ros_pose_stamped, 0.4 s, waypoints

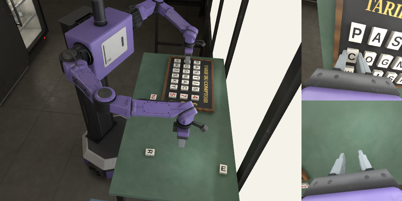R 638 -182 894, 0 1 -100, 40 -92 0, 41. L 356 437 850, 1 1 -100, 40 -91 0, 32. Base. Camera 896 -862 1896, -37 59 -72, 84 54 1
right_pose: {position: {x: 0.6376, y: -0.1819, z: 0.8936}, orientation: {x: -0.979, y: -0.203, z: -0.002, w: 0.003}}
right_gripper: {position: 0.0410}
left_pose: {position: {x: 0.3558, y: 0.4366, z: 0.8497}, orientation: {x: -0.978, y: -0.207, z: -0.005, w: 0.003}}
left_gripper: {position: 0.0320}
base: {forward: 0.0000, left: 0.0000, turn_left: 0.000}

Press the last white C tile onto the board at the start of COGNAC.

right_pose: {position: {x: 0.6403, y: -0.1803, z: 0.8928}, orientation: {x: -0.978, y: -0.207, z: 0.001, w: -0.001}}
left_pose: {position: {x: 0.3549, y: 0.4366, z: 0.8520}, orientation: {x: -0.978, y: -0.211, z: -0.001, w: -0.002}}
left_gripper: {position: 0.0220}
